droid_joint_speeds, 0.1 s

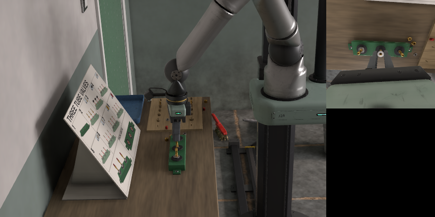R joints 25 35 -39 120 38 34 -8, 276 -378 72, 0 -6 -100, -99 -14 1, 18. Torso joints 521. Base. Camera 1824 -294 893, -90 -7 -42, -5 100 -6

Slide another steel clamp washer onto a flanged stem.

[0.03, 0.01, 0.03, 0.00, 0.02, 0.03, -0.02, 1.00, 0.000, 0.000, 0.000, 0.00]
